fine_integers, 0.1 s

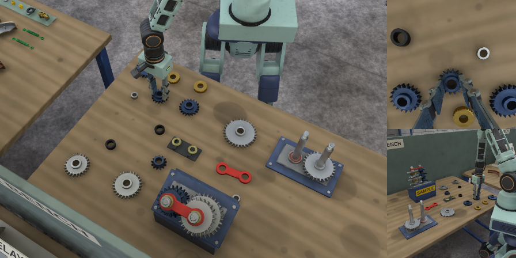R 288 -306 34, 1 0 -100, -45 -89 -1, 34. Base. Camera 1111 -132 1131, -52 -3 -85, -6 100 0
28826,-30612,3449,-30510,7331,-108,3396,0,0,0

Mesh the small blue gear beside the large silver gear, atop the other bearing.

29028,-30249,4050,-30508,7333,-106,2220,-2,8,-1
